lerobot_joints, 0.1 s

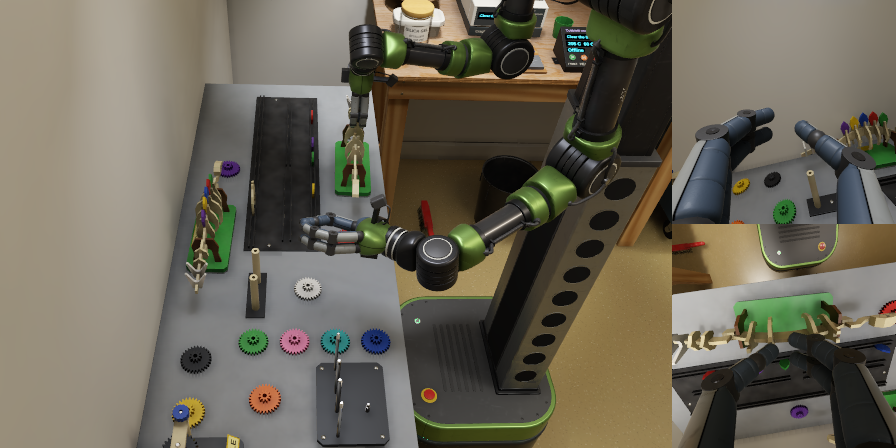R joints -13 -8 112 -37 -110 -85, 400 -197 1014, 1 8 -100, 4 100 8, 10, tips 0 -14 146, 12 13 147, -12 13 147. L joints 31 -17 100 85 -71 -25, 525 280 1127, 99 -5 12, -1 -94 -34, 22, tips 0 20 145, 12 -19 147, -12 -19 147. Torso joints 830. Base. Camera 546 1059 1945, -6 -69 -72, -100 4 5
{"right_j1.pos": -13.3, "right_j2.pos": -7.6, "right_j3.pos": 111.7, "right_j4.pos": -36.6, "right_j5.pos": -110.4, "right_j6.pos": -85.4, "right_grip.pos": 8, "right_thumb_x.pos": 0.0, "right_thumb_y.pos": -14.3, "right_thumb_z.pos": 146.1, "right_index_x.pos": 11.5, "right_index_y.pos": 13.2, "right_index_z.pos": 146.7, "right_middle_x.pos": -11.5, "right_middle_y.pos": 12.8, "right_middle_z.pos": 146.5, "left_j1.pos": 31.5, "left_j2.pos": -16.9, "left_j3.pos": 100.2, "left_j4.pos": 84.7, "left_j5.pos": -71.4, "left_j6.pos": -24.6, "left_grip.pos": 17, "left_thumb_x.pos": 0.0, "left_thumb_y.pos": 20.2, "left_thumb_z.pos": 145.3, "left_index_x.pos": 11.5, "left_index_y.pos": -18.6, "left_index_z.pos": 147.0, "left_middle_x.pos": -11.5, "left_middle_y.pos": -19.2, "left_middle_z.pos": 146.6, "t1.pos": 830.0, "forward.pos": 0.0, "left.pos": 0.0, "turn_left.pos": 0.0}

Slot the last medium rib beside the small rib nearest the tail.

{"right_j1.pos": -13.4, "right_j2.pos": -7.5, "right_j3.pos": 113.1, "right_j4.pos": -36.9, "right_j5.pos": -111.6, "right_j6.pos": -86.2, "right_grip.pos": 12, "right_thumb_x.pos": 0.0, "right_thumb_y.pos": -18.5, "right_thumb_z.pos": 147.6, "right_index_x.pos": 11.5, "right_index_y.pos": 13.4, "right_index_z.pos": 146.7, "right_middle_x.pos": -11.5, "right_middle_y.pos": 12.5, "right_middle_z.pos": 146.0, "left_j1.pos": 31.5, "left_j2.pos": -17.0, "left_j3.pos": 100.3, "left_j4.pos": 84.7, "left_j5.pos": -71.4, "left_j6.pos": -24.6, "left_grip.pos": 17, "left_thumb_x.pos": 0.0, "left_thumb_y.pos": 20.3, "left_thumb_z.pos": 145.2, "left_index_x.pos": 11.5, "left_index_y.pos": -18.5, "left_index_z.pos": 147.1, "left_middle_x.pos": -11.5, "left_middle_y.pos": -19.3, "left_middle_z.pos": 146.5, "t1.pos": 829.9, "forward.pos": 0.0, "left.pos": -0.3, "turn_left.pos": 0.0}
